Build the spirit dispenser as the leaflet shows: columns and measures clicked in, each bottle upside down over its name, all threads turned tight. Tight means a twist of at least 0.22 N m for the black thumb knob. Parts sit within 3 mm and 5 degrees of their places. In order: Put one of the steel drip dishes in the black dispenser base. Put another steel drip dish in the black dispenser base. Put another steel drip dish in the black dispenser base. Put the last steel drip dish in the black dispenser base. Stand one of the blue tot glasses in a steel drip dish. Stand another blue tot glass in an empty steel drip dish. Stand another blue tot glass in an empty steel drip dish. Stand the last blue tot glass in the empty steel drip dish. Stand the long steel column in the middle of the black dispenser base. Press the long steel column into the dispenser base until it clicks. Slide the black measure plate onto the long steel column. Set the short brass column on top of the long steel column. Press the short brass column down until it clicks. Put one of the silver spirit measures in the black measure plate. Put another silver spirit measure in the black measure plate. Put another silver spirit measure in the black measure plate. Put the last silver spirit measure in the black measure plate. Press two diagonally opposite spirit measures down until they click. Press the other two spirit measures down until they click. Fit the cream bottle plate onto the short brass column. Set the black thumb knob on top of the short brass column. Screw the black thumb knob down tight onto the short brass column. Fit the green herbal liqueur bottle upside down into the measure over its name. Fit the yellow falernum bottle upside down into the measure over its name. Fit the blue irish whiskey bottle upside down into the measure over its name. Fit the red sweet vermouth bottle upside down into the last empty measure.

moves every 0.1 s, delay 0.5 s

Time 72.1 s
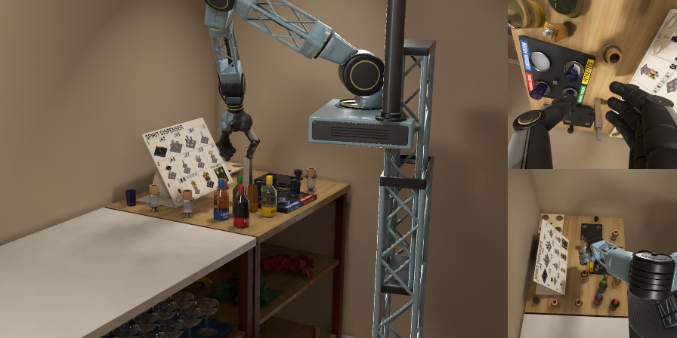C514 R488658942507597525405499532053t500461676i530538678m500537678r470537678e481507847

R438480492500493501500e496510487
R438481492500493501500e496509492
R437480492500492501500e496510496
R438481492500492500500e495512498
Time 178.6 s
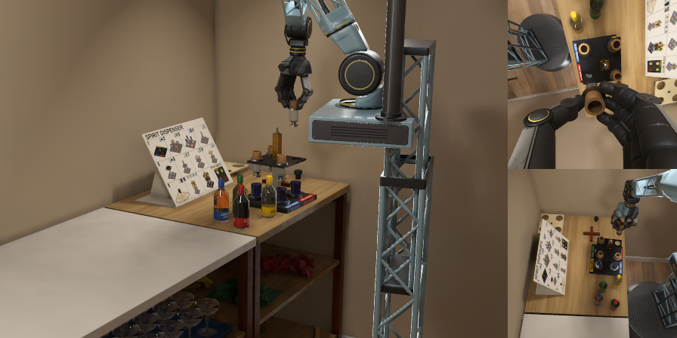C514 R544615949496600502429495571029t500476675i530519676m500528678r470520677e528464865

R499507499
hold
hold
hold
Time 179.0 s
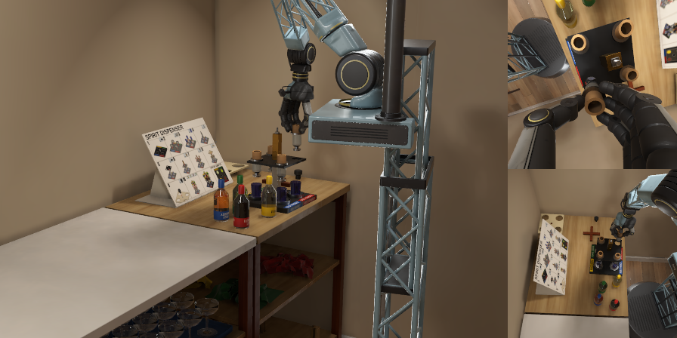C514 R546637950496600502439496579029t500476675i530519676m500528678r470520677e519476882

hold
R501511499
R501522498501500500500
R501530499
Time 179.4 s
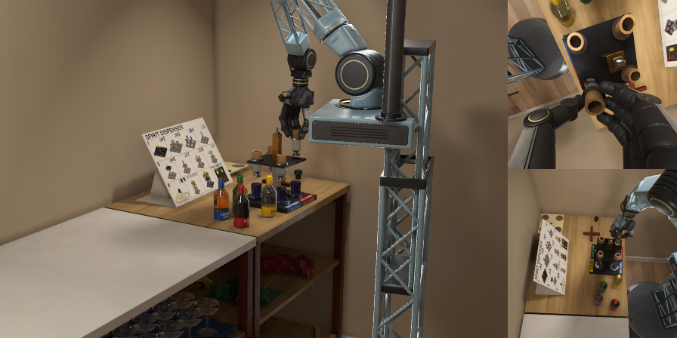C514 R546640950496600503441495580029t500476675i530519676m500528678r470520677e519478886

R501530499
R501528499
R500524500
R500517500
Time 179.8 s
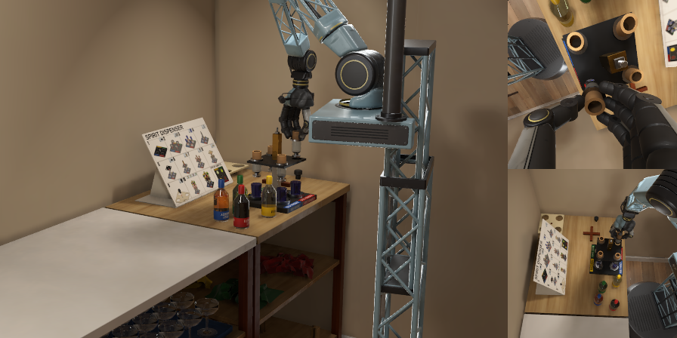C514 R546644949496600503441495580029t500476675i530519676m500528678r470520677e518480889

R500510499
hold
R500500500
hold
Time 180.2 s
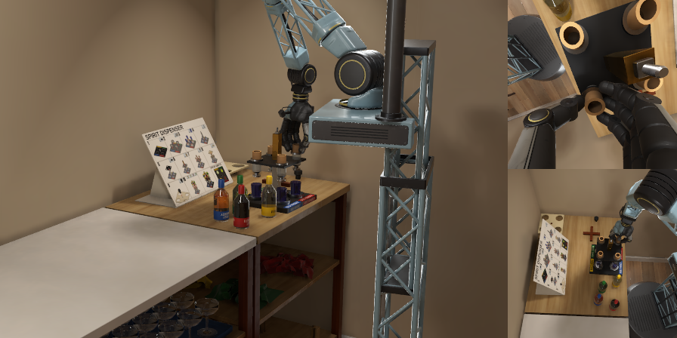C514 R546656949496600504441495580029t500476675i530519676m500528678r470520677e516488898

hold
Rt500503499m500494498
Rt500499500m500499500
Ri500501500m500501500r500501500
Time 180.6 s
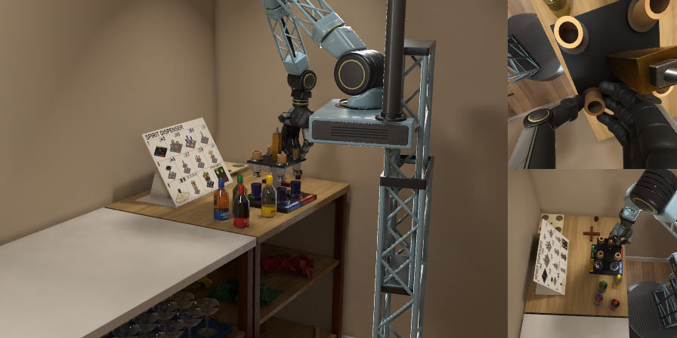C514 R546659949496600504441494580029t500476675i530519676m500528678r470520677e516489900

Rt500499500
Rt500499500i500502500m500501500r500502500
R500501500t500499500i500502500m500501500r500502500
Rt500494500i500506500m500505500r500506500
Rt500489500i500511501m500508499r500511501
Rt500483500i500514501m500510499r500514501
Ri500515501m500510499r500515501
Rt500487501i500515501m500511500r500514501
Rt500489501i500514501m500511501r500514501
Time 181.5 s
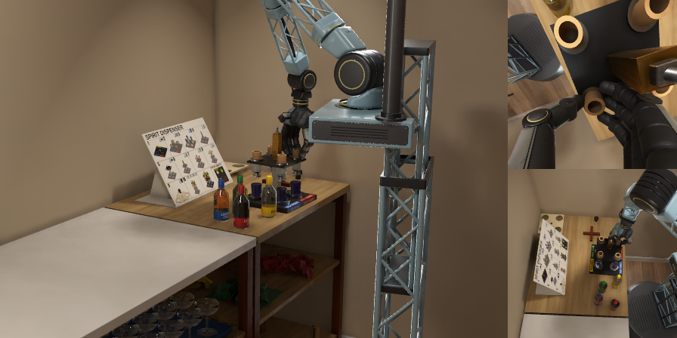C514 R546659949496600504441494580033t500474675i530521676m500530679r470521677e516489901

Rt500488500i500513500m500512500r500513500
Rt500488500i500512500m500512500r500513500
Rt500488500i500512500m500512500r500512500
Rt500487500i500512500m500512500r500512500
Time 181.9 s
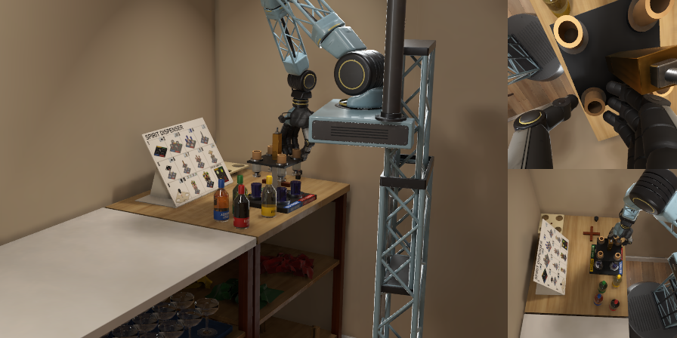C514 R546659949496600504441494580059t500459675i530536677m500541678r470537678e516490901

Rt500487500i500512500m500512500r500512500
Rt500487500i500512500m500512500r500512500
Rm500507500
hold
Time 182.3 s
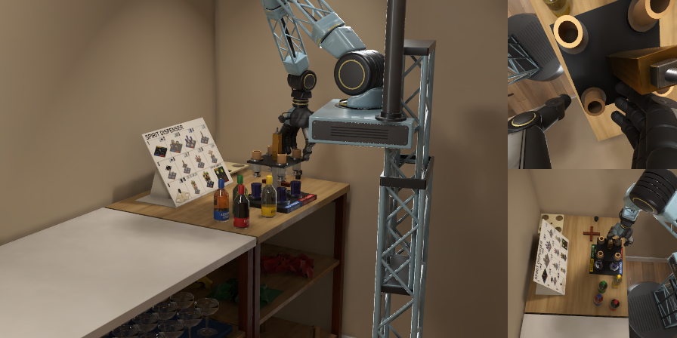C514 R546659949496600504441494580085t500446676i530552678m500555678r470552678e516490901

Rm500499500
hold
hold
hold
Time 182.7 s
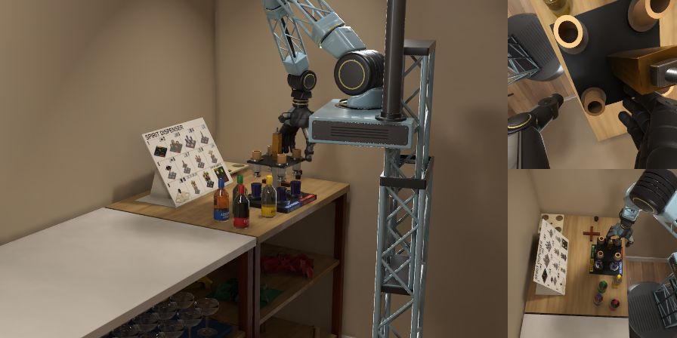C514 R546659949496600504441494580110t500434676i530564678m500568679r470565679e516490901

R499493500
R498481500e506485486
R494472499500504500500
R489470498499512500500
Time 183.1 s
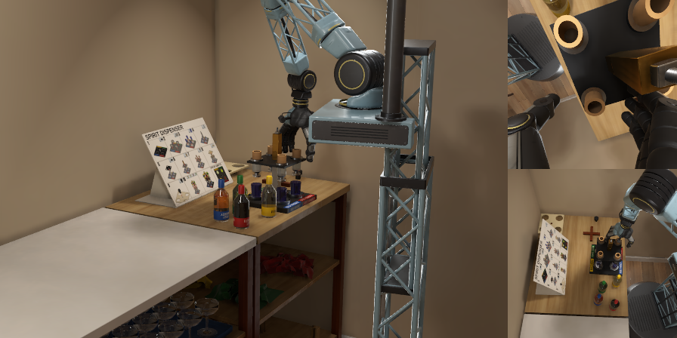C514 R546659949496600504441494580118t500429676i530569678m500570679r470569679e516490901

R481475497498520500500
R473482496498524500500
R468492496498525500500
R465502496498525500500
R471511497498523500500e475518488
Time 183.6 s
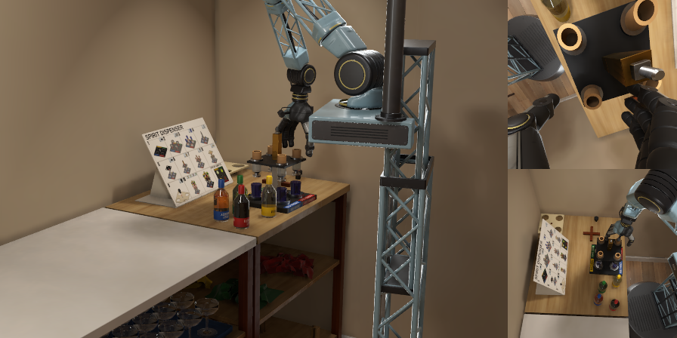C514 R544651949495600504444494583118t500429676i530569678m500570679r470569679e516483892

R483514498498518500500e483516498
R494512499499512500500e491511503
hold
hold
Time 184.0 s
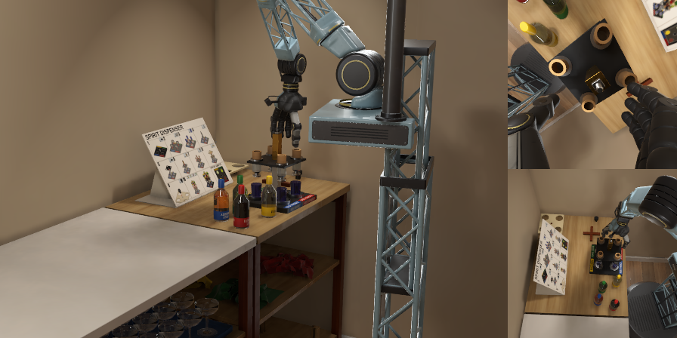C514 R535644948496600503471496596118t500429676i530569678m500570679r470569679e509484882

hold
hold
hold
R500500500
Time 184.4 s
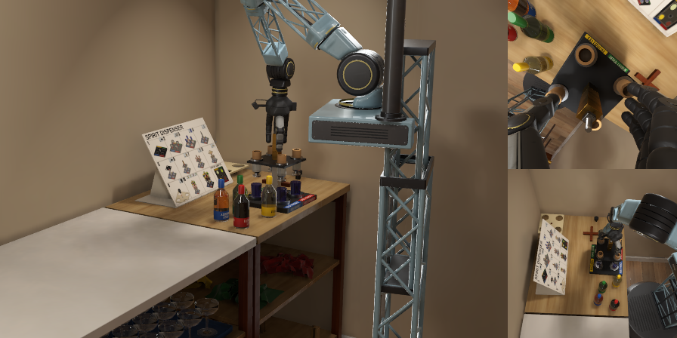C514 R527650947497600501498499600118t500429676i530569678m500570679r470569679e501491879

hold
hold
R500504499
R501508498
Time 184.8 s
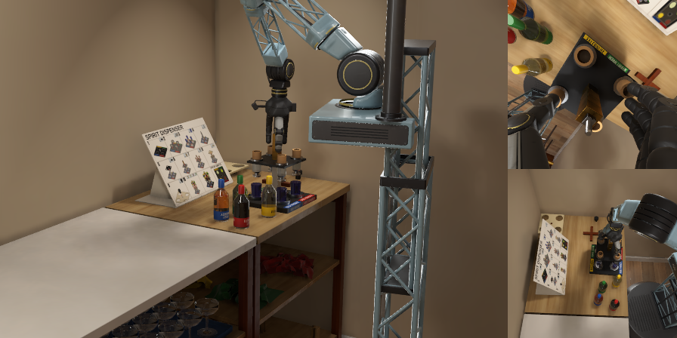C514 R526649947497600501498499600118t500429676i530569678m500570679r470569679e501491879

R501508499
R501505500
hold
Rm500499500
hold
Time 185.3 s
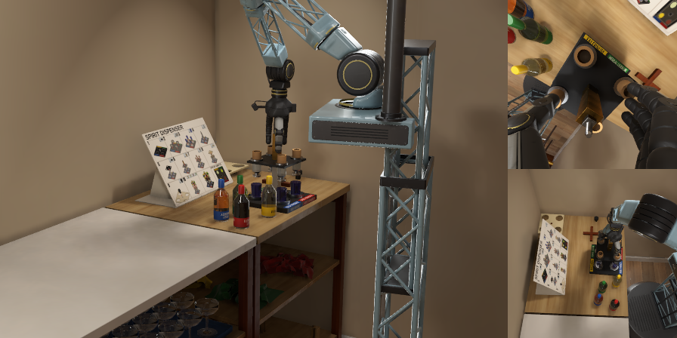C514 R527651946497600501498499600118t500429676i530569678m500570679r470569679e500492880

hold
R500505499m500499500
R500508499
R500510500
R500513500
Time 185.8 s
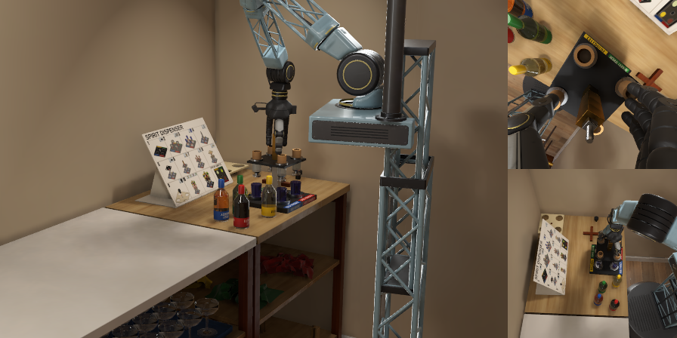C514 R527652946497600501498499600118t500428676i530569678m500570678r470569679e500492880

R500515499
R500516499t500502501m500498501
R500517499t500503501i500501500
hold
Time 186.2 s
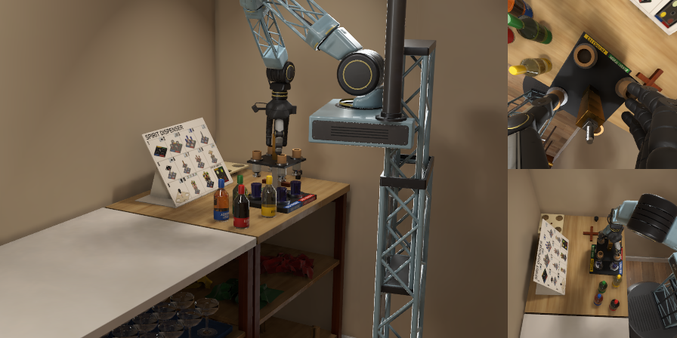C514 R527652946496600501498499600119t500427676i530569678m500570677r470569679e500492881

Ri500501501m500497502
R500517499t500504501
hold
Rt500505502m500496502
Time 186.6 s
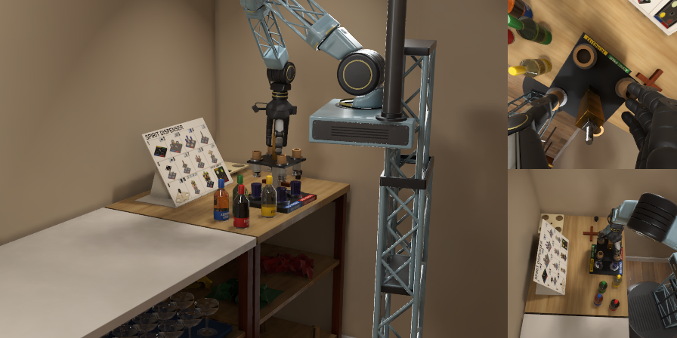C514 R527652946496600501498499600121t500426675i530569678m500571677r470569679e500492881

hold
R499518499500500498500
Rt500506502m500495502
hold
Rt500506502i500500501
R500520500m500494502
hold
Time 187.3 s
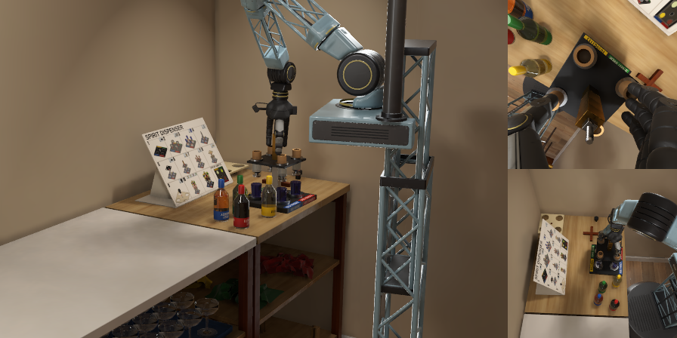C514 R527652946495600501498499600121t500427675i530570678m500571678r470569679e501492882

R500521499t500507502
hold
Ri500501501m500494502
Rt500508502
Rt500508503
Rm500493503
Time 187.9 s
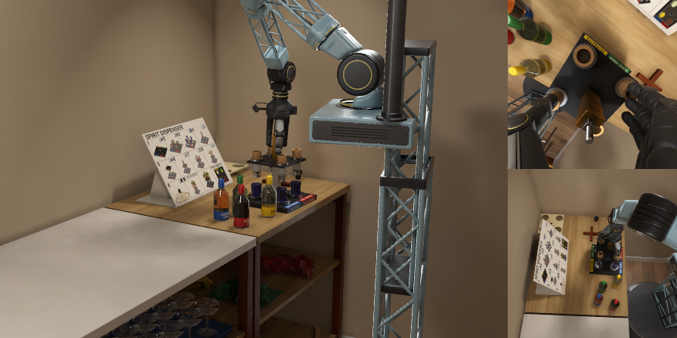C514 R527652946495600501499499600120t500427675i530569678m500570678r470569679e501492882

Rt500508503
R499522500
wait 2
R499513499i500502500
R499505499t500508501
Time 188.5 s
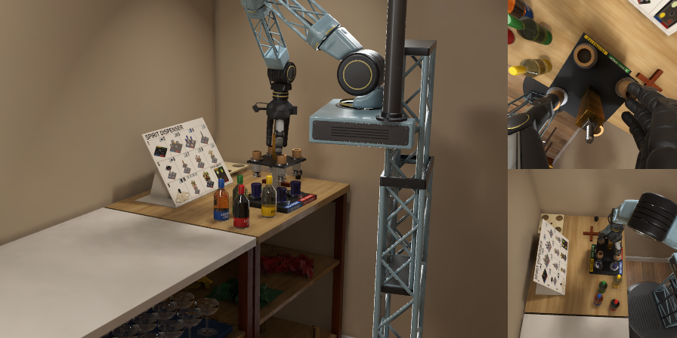C514 R527652946495600501498499600118t500428676i530569679m500570678r470569679e501492882

R499497500m500493502
R499490500500498499500i500500499m500493501
R500489500500486499500t500500499m500498499
R499493499500472499500t500495498m500504498
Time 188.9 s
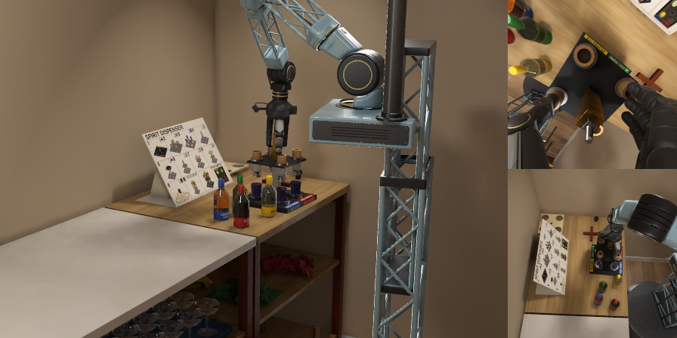C514 R527652946496600501498499600118t500429677i530569679m500570679r470569679e500492881

R499499499500465499500t500494499m500506499e512489507
R499501500500464499500t500495499m500505499
R499501500500464500500
R499500500500464500500
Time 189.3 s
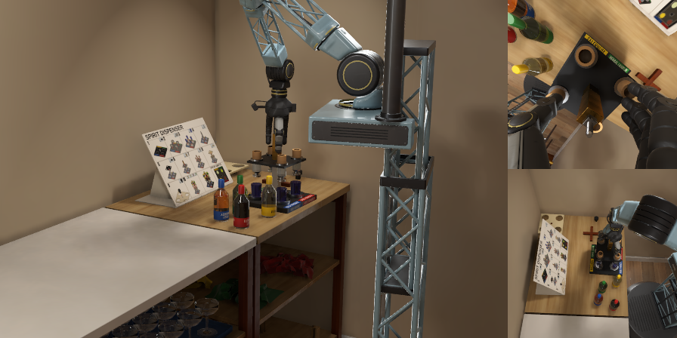C514 R526649946497600500491499600105t500435677i530570678m500564680r470569679e501490878

R500500500500464500500e516491511
R499501500499464500500
R500501500499464500500
R500501499499464500500
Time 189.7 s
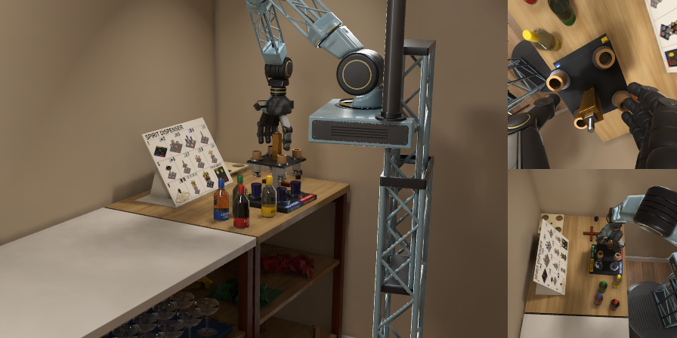C514 R526648946498600500448499586116t500430676i530570678m500569679r470569679e505487880

R500502499500464500500e517493512
R500504499500467501500
R500506499500479501500
R499507499
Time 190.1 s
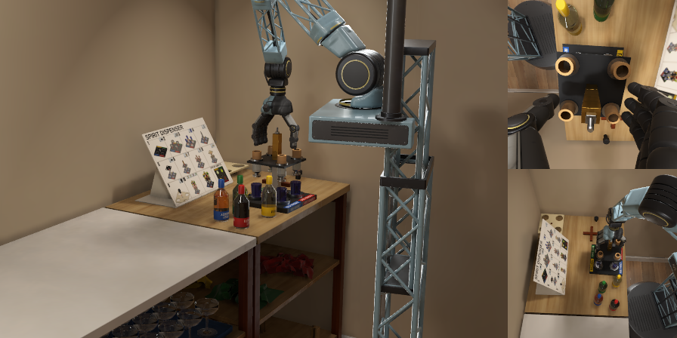C514 R526648946499600499412499547117t500429676i530570678m500570678r470569679e511483884

R499507499
R500506500
R501507501
R501510500
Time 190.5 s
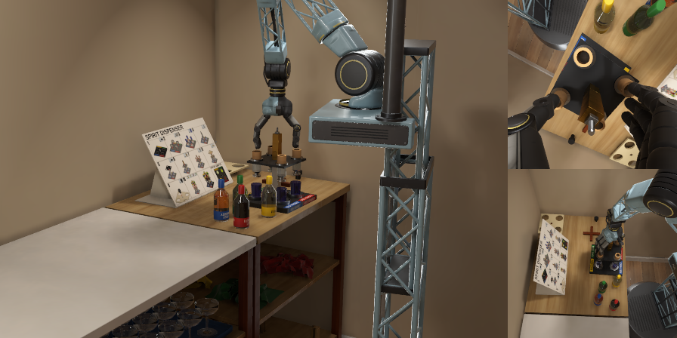C514 R526649946499600498400499500117t500429676i530570678m500570678r470569679e517481889

R501514500i500499500m500499500
R500517500
R500519500m500498501
R500520500m500497501
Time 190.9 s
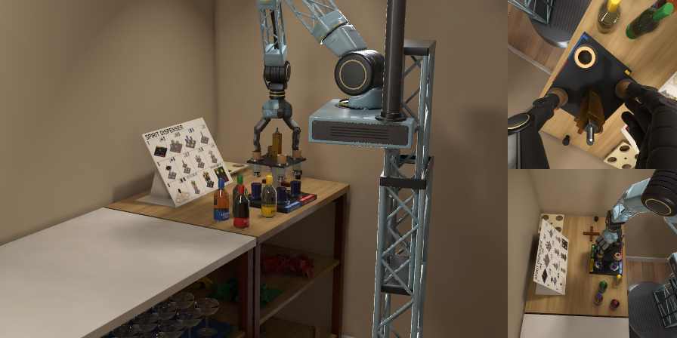C514 R526651946499600499400499498118t500429676i530570678m500570678r470569679e517482891

Ri500497501
Rt500501502m500497502
Ri500497502m500496502
hold
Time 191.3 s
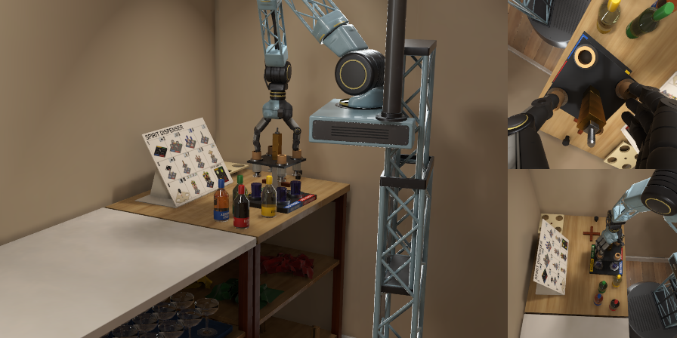C514 R526652946498600498400498498120t500428675i530571677m500571677r470569679e517482892

R501519500i500497502m500496503
R501513500i500497502
R500508500
R500507500500500499500t500501502i500496501m500495502
R501507500500499499500
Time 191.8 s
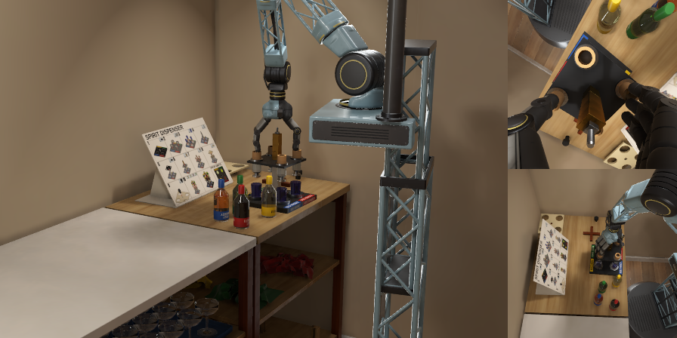C514 R526652946499600498400499497120t500428675i530571677m500571677r470569679e517483892

R501507500500498500500t500502501
hold
R501507500500499499500i500498500m500496501
Rt500502500
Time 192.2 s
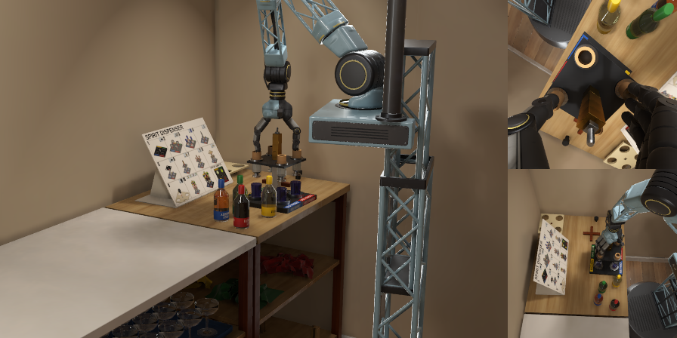C514 R525652946499600498400498497119t500428676i530570679m500570679r470569679e517482891

Ri500499500
hold
Ri500500499m500496500
Rt500502499m500495500
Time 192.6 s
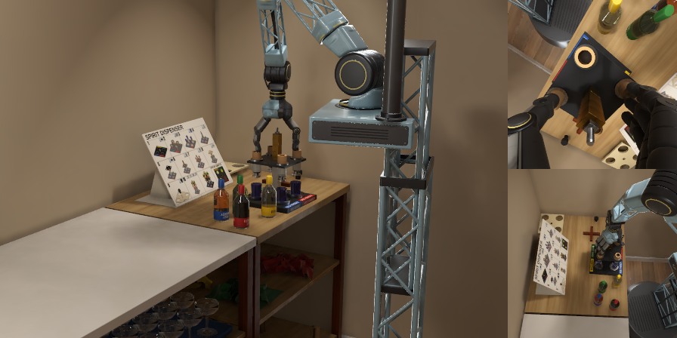C514 R526652946498600498400498496118t500428677i530568679m500570679r470569679e517482891

hold
hold
R501491500
R500474501e506485482
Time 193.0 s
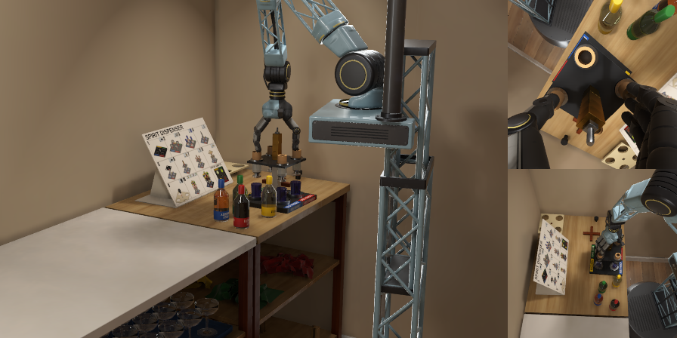C514 R526652946499600498400499495118t500428677i530568679m500570679r470569679e517482891

R499457500t500500501i500501500m500500501e511476470
R500449499m500503500e514473464
R500452500t500499500e514476466
R499461501
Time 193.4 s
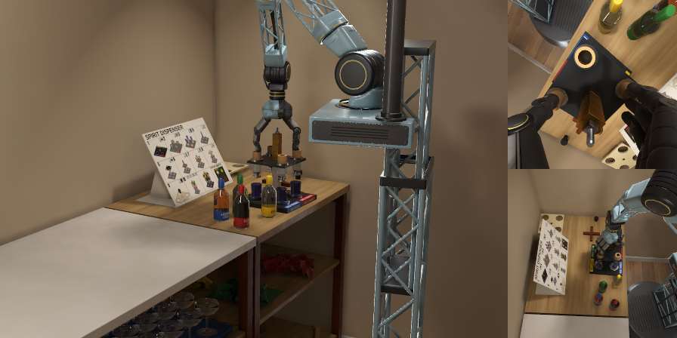C514 R526652945499600498400499495118t500428675i530569678m500570678r470569679e517482891

R499477501
R500492500
R500500500
hold
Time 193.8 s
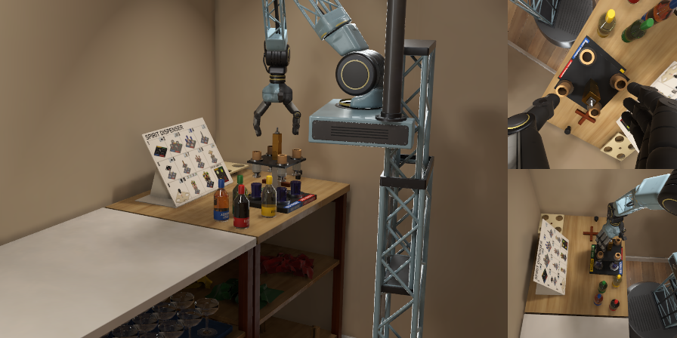C514 R526634945499600499400499495115t500429676i530569678m500568679r470569679e521473880

hold
Rt500496501i500508500m500504500r500509499
Rt500490502i500528495m500511501r500522496
Rt500484501i500543487m500517500r500537490
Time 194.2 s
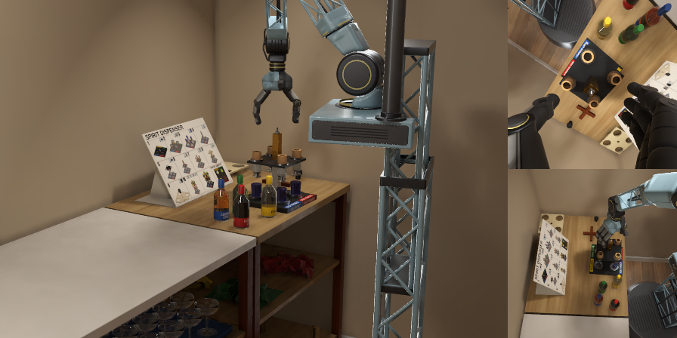C514 R525626946499600498400499495117t500429676i530569678m500569678r470569679e525468873

Rt500485500i500541483m500517499r500544482
Ri500527485m500511499r500535482
Rt500493499
Ri500506496
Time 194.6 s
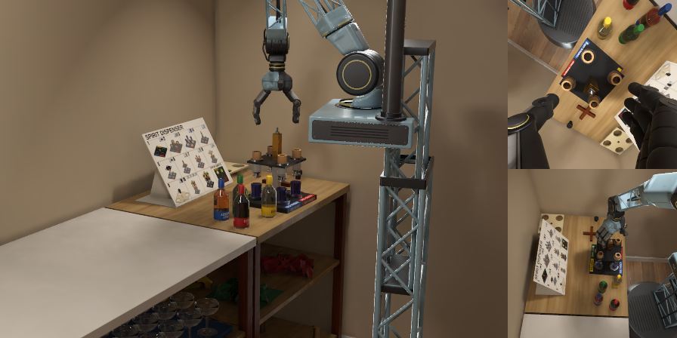C514 R525626946499600498400499495120t500427676i530573678m500571679r470573678e525468873

Rr500502498
R499501502500498500500t500501500i500504497m500498500
R494505512502490501500t500506500m500494500
R487510524503480501500t500509500m500491500
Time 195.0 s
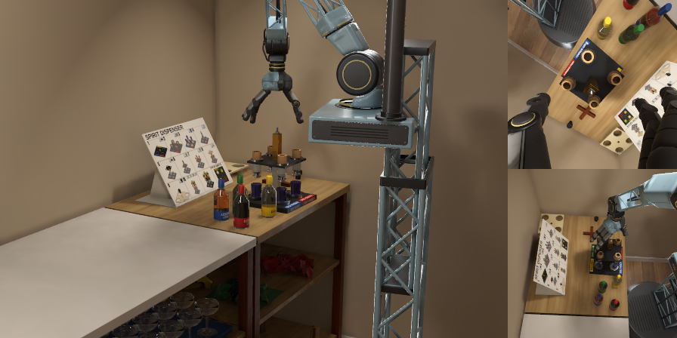C514 R525626946499600498400499495152t500411677i530618662m500590678r470621660e525468873

R479515539505469501500t500511500m500490500
R473519548507461501500t500507500m500497500e499517537
R471521553508457500500t500501500i500498502m500495501r500502498e501519541
R471521555508456499500t500496499i500500501m500500499r500503497e502521542
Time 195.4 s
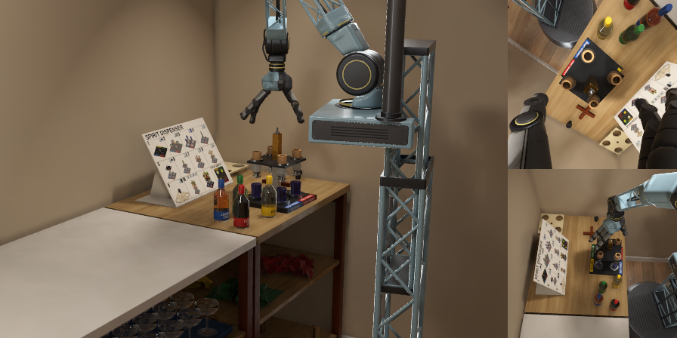C514 R524627947499600499401499489152t500410676i530624658m500588678r470622659e524469874

R470520555509455498500t500499499m500496499e502522541
R470521554510455498500t500503499m500497499e503523540
R470521554510456497500t500505500m500498500e503526539
R471521555510456495500t500504501m500495501r500503497e503528539
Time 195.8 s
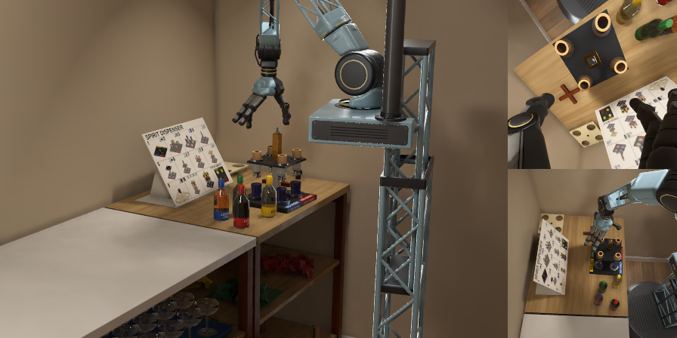C514 R516633963498600506415501448137t500419677i530625657m500580678r470622659e523474884

R470521555511456494500t500507502i500498502m500489502r500499500e503530537
R470520555511456493500t500501500i500501499m500501500r500503497e503532536
R470520554511457492500t500501499i500502498m500504499r500503497e498536532
R470520554512458491500m500506499r500503497e492539527
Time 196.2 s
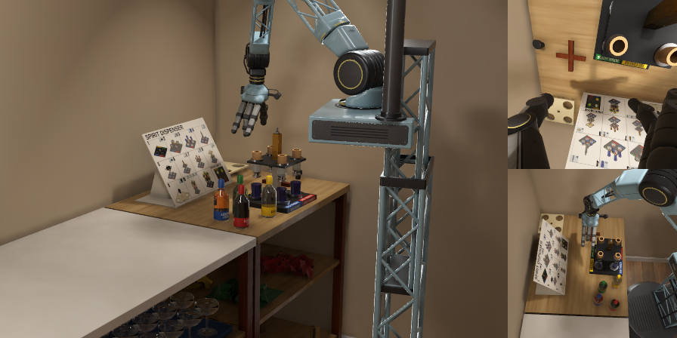C514 R502642989495599516471514405132t500420676i530623658m500576678r470621660e523487905

R470521553512458490500r500503497e487543523
R470521553512458489500r500506494e486546521
R471521554513459488500e486549519
R471521554513459487500e488552519
